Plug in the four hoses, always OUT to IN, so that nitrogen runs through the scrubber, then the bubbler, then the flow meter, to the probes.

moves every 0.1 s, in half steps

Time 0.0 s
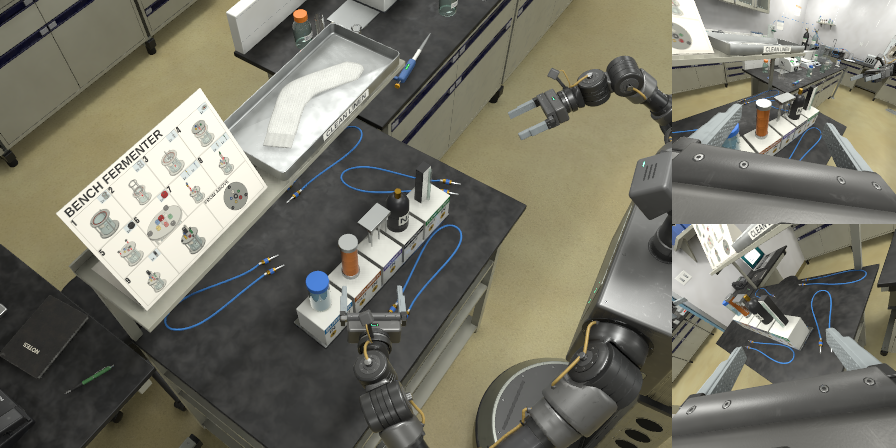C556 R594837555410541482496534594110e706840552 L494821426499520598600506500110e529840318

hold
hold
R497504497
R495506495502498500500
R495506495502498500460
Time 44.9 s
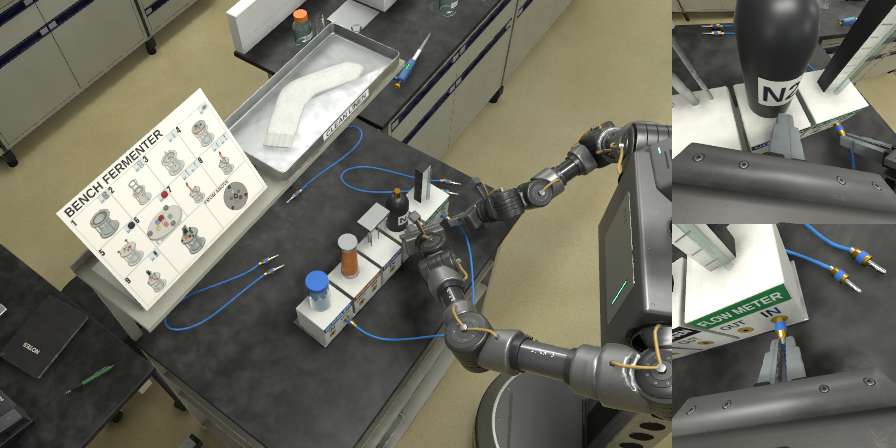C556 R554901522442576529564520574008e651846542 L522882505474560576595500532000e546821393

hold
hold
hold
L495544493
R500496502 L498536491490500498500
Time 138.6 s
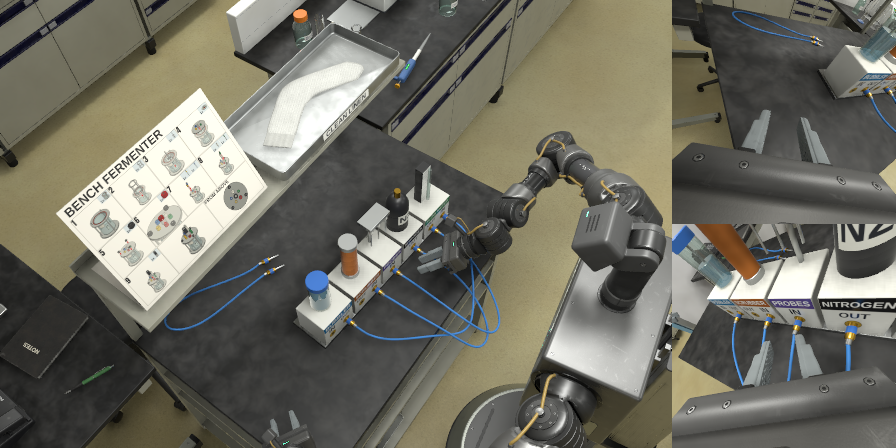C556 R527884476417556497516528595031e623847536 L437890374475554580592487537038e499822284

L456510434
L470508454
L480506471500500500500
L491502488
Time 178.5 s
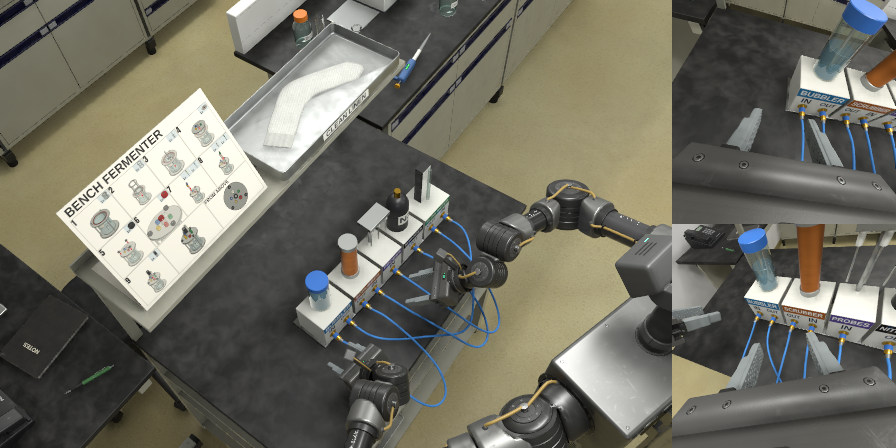C556 R519865446421560514518501598060e614833486 L474877410445560557570496572059e476820313

R534492487 L498500498
R516496493
R505498497500498500500
L502500498
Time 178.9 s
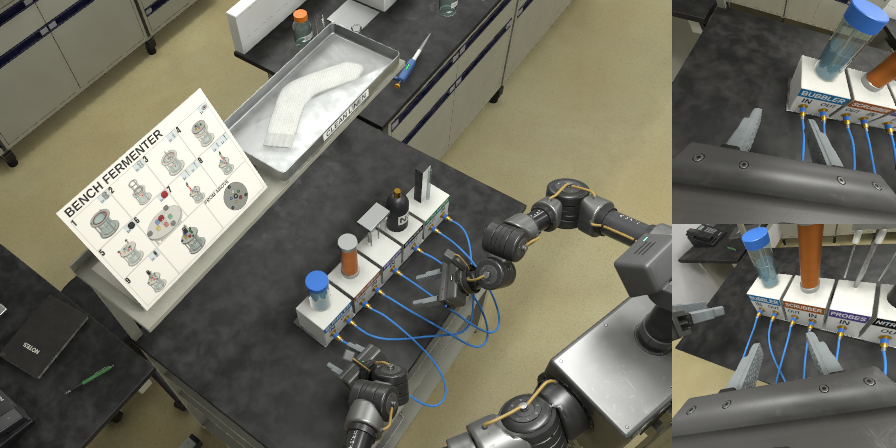C556 R522864445421560513517501598060e614833486 L473877410445561557570496572059e476819312

hold
hold
hold
hold
L502498498
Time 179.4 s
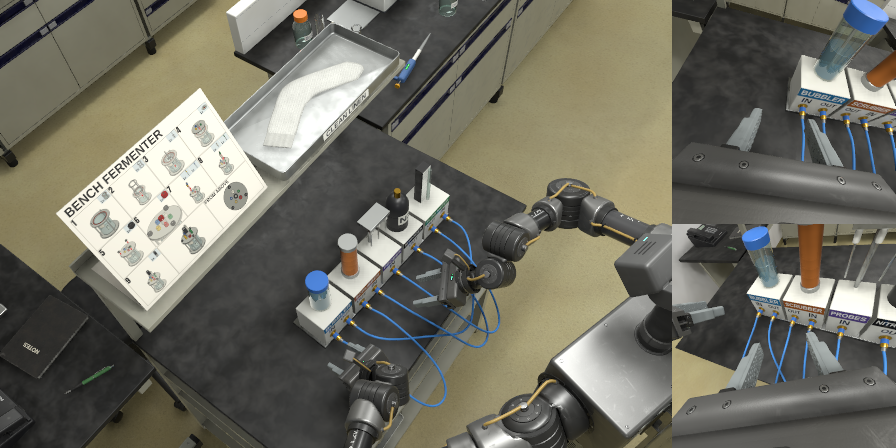C556 R522864445421560513517501599060e615833487 L473877410445561557570496572059e476819312

L505494497
hold
L502498498
hold
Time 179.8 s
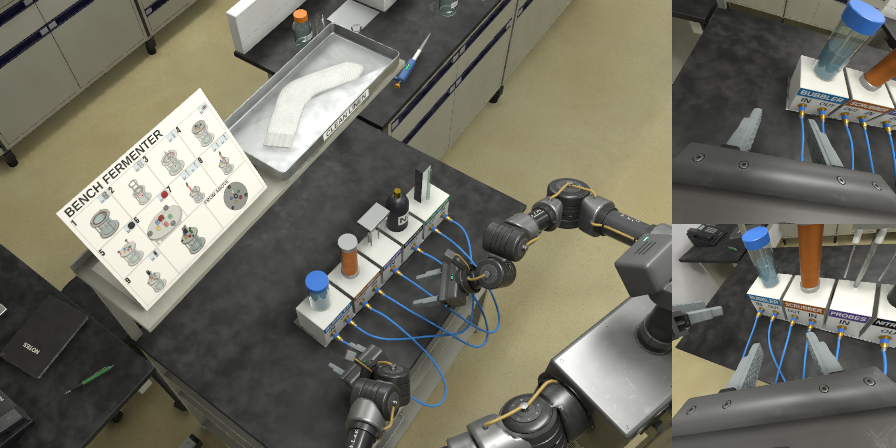C556 R522864445421560513517501599060e615833487 L474876409445561557570496572059e476819312

hold
hold
hold
hold
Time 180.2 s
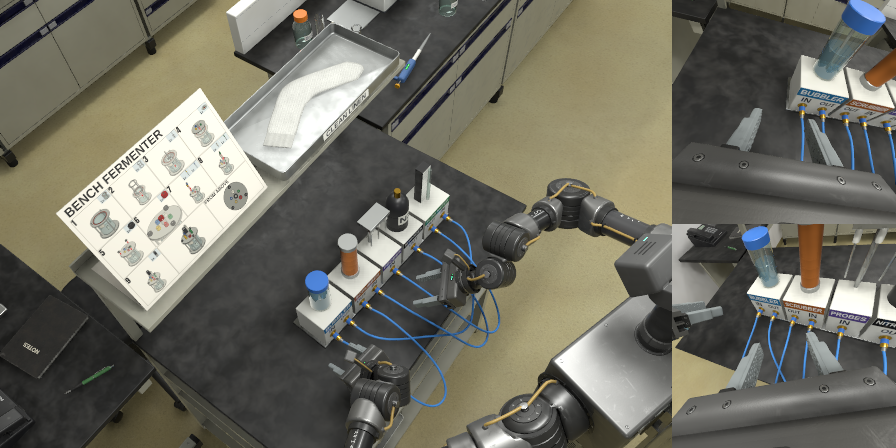C556 R522864445421560513517501599060e615833487 L474876409445561557570496572059e476819312

hold
hold
hold
hold
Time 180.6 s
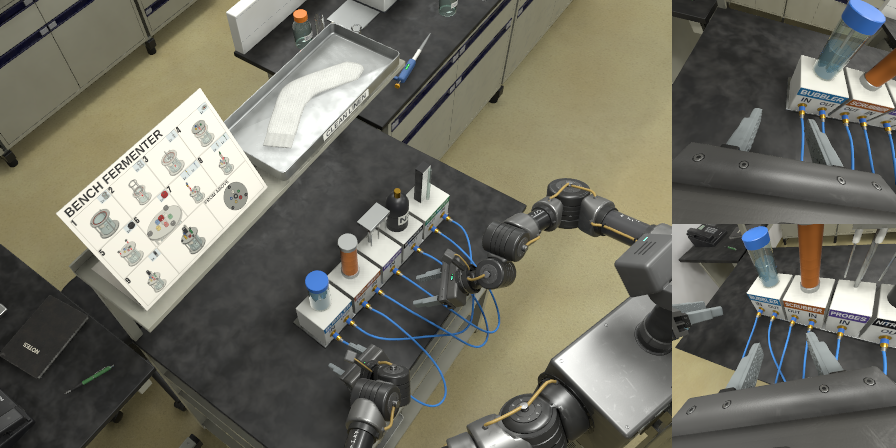C556 R522864445421560513517501599060e615833487 L474877409445561557570496572059e476819312

done
